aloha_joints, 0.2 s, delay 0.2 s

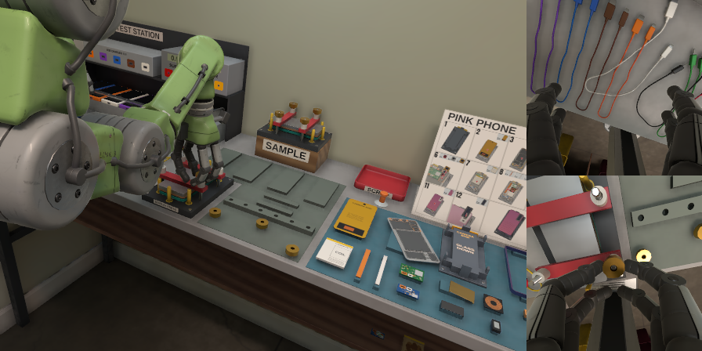R joints -21 -21 79 52 125 141 -120, 458 -53 82, 0 0 -100, -6 -100 0, 21, tips 18 -19 146, 18 18 146, -18 11 144, -18 -11 144. L joints 34 10 77 20 129 136 -146, 496 480 145, 0 0 -100, 50 -87 0, 126, tips 18 74 147, 18 -74 147, -18 -74 147, -18 74 147. Torso joints 740. Base. Camera -122 -545 498, 77 43 -46, 54 -84 11
[0.596, 0.170, 1.343, 0.354, 2.249, 2.376, -2.540, 1.00, 0.018, 0.074, 0.147, 0.018, -0.074, 0.147, -0.018, -0.074, 0.147, -0.018, 0.074, 0.147, -0.368, -0.363, 1.372, 0.900, 2.190, 2.452, -2.089, 0.16, 0.018, -0.019, 0.146, 0.018, 0.018, 0.146, -0.018, 0.011, 0.144, -0.018, -0.011, 0.144, 0.740, 0.000, 0.000, 0.000]

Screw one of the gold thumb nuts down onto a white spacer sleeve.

[0.597, 0.169, 1.343, 0.354, 2.249, 2.376, -2.540, 1.00, 0.018, 0.074, 0.147, 0.018, -0.074, 0.147, -0.018, -0.074, 0.147, -0.018, 0.074, 0.147, -0.390, -0.227, 1.170, 1.024, 2.093, 2.583, -1.242, 0.04, 0.018, -0.001, 0.139, 0.018, -0.005, 0.137, -0.018, -0.003, 0.137, -0.018, 0.003, 0.137, 0.740, 0.000, 0.000, 0.000]
